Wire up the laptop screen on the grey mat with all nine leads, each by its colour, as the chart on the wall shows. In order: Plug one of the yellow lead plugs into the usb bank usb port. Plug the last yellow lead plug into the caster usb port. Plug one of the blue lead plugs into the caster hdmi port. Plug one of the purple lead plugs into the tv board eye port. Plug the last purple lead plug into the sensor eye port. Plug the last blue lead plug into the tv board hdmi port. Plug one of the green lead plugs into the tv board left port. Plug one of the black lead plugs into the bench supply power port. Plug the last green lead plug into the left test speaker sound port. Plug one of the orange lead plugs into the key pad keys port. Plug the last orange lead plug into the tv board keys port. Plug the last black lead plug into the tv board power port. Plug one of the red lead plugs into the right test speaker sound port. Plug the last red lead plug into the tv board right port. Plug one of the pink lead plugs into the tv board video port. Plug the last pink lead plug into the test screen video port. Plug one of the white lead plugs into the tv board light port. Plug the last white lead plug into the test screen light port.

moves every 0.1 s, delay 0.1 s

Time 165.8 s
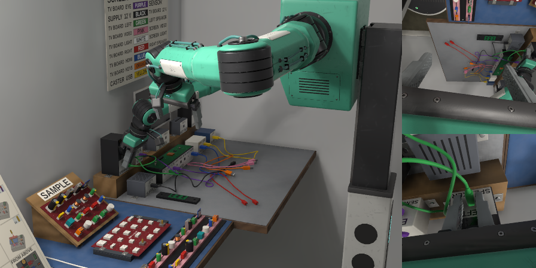C516 R437674734466593515463501407017e532597773 L487606632516586548412490546110e524549524

R499499499
R503491497
R509479495499500500500
R520468495499502500500
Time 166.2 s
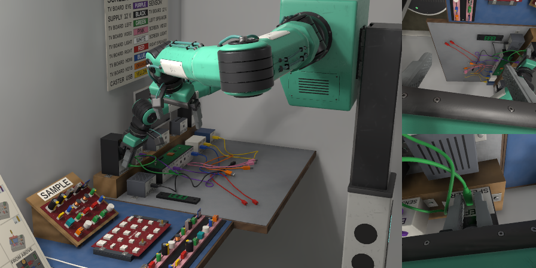C516 R437673733466593515463501407018e532597774 L487606632516586549412490546110e524549524

R530463496500506500505e506488522
R541472505501515501500e512494524
R549487516501523501509e519504524
R554499522501528501500e524511522
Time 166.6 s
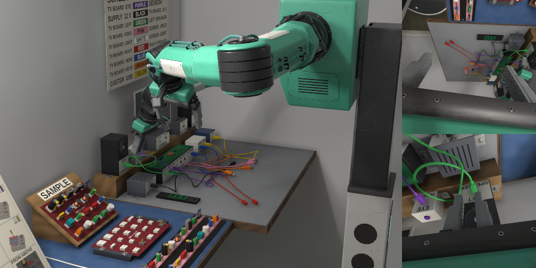C516 R448660732467592518453501412018e536593784 L488606632516586549412490546110e524549524

R554503525501530501512e525513519
R554505527501530501500e526514518
R553505530502530501500
R550506534502530500500
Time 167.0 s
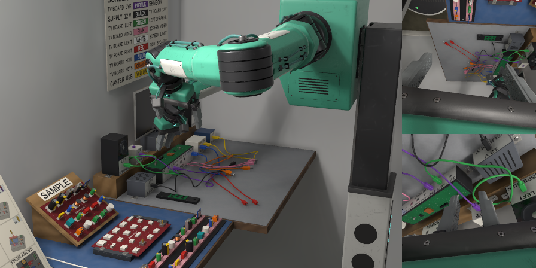C516 R471660742475592532421500439030e547599793 L488606632516586549412490546110e524549524

R547508538502530500500
R544509541502530500500e530507518
R543508542502529500500e530504518
R542508541502529500500e532504517
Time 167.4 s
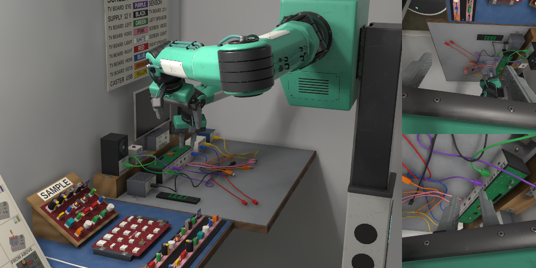C516 R492663757491591542402500480030e561603801 L488606632516586549412490546110e524549524

R543508540502529500500
R542507540503528499500
R542508540503528499500
R543508539502529499500e534497515
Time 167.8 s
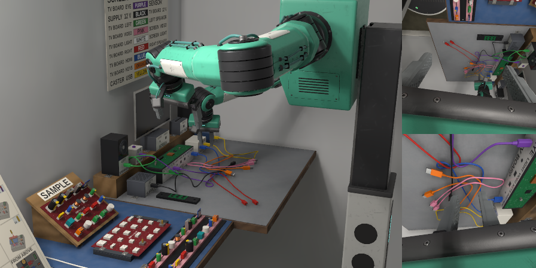C516 R510667775510589544403500523030e577605808 L488606632516586549412490546110e524549524

R542508538502529499500e533494515
R541507538502528499500
R542507538502528499500
R541508538501528499500
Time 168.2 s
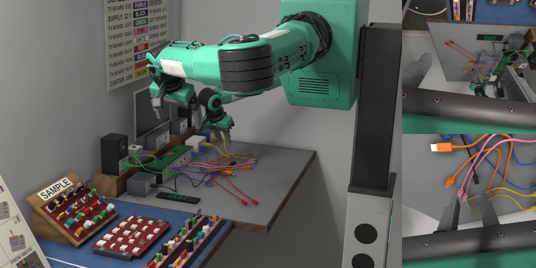C516 R528670792530588538422500562030e592603815 L488606632516586549412490546110e524549524

R539512535501526499500
R533523528501520499500e522495505
R526533519501512499500e513501500
R517532511501505500500
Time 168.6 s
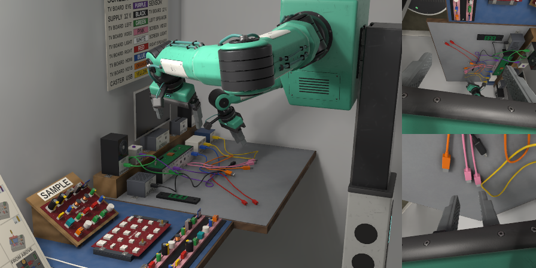C516 R545677806543587525450500587030e606600818 L488606632516586548412490546110e524549524

R509525505
R504513501
hold
hold
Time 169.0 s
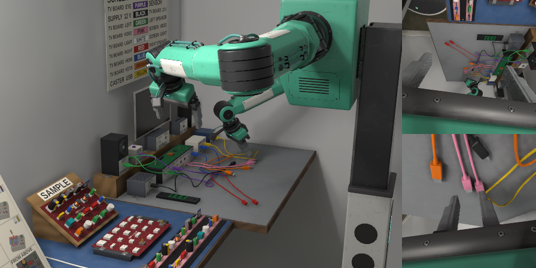C516 R549688809545586524454499589030e608602817 L488606632516586548412490546110e524549524

hold
R498502498497500505494
R495506496494500510485
R494509495492500514500
